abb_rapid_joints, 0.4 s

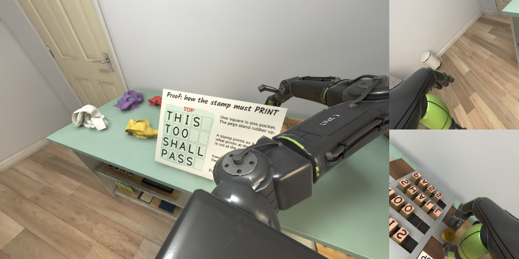R joints 63 134 -93 77 98 -39 26, 14 -817 62, -1 0 -100, 22 -98 -1, 32, tips 15 23 125, 23 70 125, 6 70 125, -10 41 64, -22 39 58. L joints 90 52 -56 100 69 -97 40, 523 267 226, 0 0 -100, -100 0 0, 96, tips 15 12 123, 21 -106 124, 4 -106 125, -13 -107 122, -28 -104 102. Torso joints 307. Base. Head -60 40. Camera 61 -75 466, 38 -66 -65, -87 -50 0
T_ROB_R: MoveAbsJ [63.3,133.6,-93.0,76.8,97.7,-38.7,25.9], vmax, fine, tool0;
T_ROB_R: g_MoveTo 32.5;
T_ROB_R: Set_thumb [14.8,22.8,124.6];
T_ROB_R: Set_index [23.5,70.2,125.4];
T_ROB_R: Set_middle [6.3,70.4,125.3];
T_ROB_R: Set_ring [-9.8,40.7,64.3];
T_ROB_R: Set_little [-21.6,39.0,58.4];
T_ROB_L: MoveAbsJ [90.0,51.7,-55.9,100.0,69.1,-97.0,40.3], vmax, fine, tool0;
T_ROB_L: g_MoveTo 96.0;
T_ROB_L: Set_thumb [15.1,12.0,123.1];
T_ROB_L: Set_index [21.1,-105.7,124.2];
T_ROB_L: Set_middle [4.0,-106.2,125.3];
T_ROB_L: Set_ring [-12.5,-106.9,121.5];
T_ROB_L: Set_little [-28.1,-104.4,102.2];
Set_torso [307.4];
Set_base [0.0,0.0,0.0];
Set_head [-60.3,40.2];

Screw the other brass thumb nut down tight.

T_ROB_R: MoveAbsJ [85.0,130.7,-89.8,60.3,113.4,-56.3,-32.5], vmax, fine, tool0;
T_ROB_R: g_MoveTo 32.9;
T_ROB_R: Set_thumb [14.7,22.8,124.6];
T_ROB_R: Set_index [23.4,70.2,125.4];
T_ROB_R: Set_middle [6.3,70.5,125.7];
T_ROB_R: Set_ring [-10.0,40.4,65.1];
T_ROB_R: Set_little [-21.5,39.3,59.8];
Set_base [-0.1,-0.1,0.0];
Set_head [-60.1,40.1];
